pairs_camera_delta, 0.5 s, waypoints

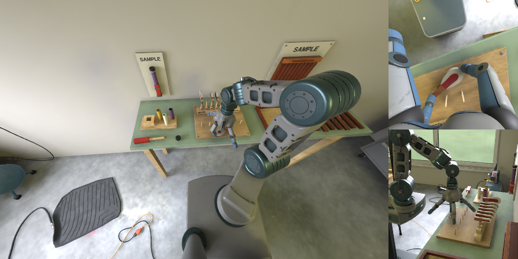R 151 5 743, -2 57 82, -48 -72 49, 160, tips 0 -126 136, 36 0 161, 0 124 138, -78 0 158. Base. Camera 646, 0 -57 -82

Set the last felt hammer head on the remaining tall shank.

position x=+0 y=+4 z=+6 rotation rx=+0.0 ry=-0.1 rz=-0.1 thumb thumb_x=+0 thumb_y=+0 thumb_z=+0 index index_x=-4 index_y=+0 index_z=-1 middle middle_x=+0 middle_y=+2 middle_z=-2 ring ring_x=+4 ring_y=+0 ring_z=+1 | base forward=+0 left=+0 turn_left=+0.0
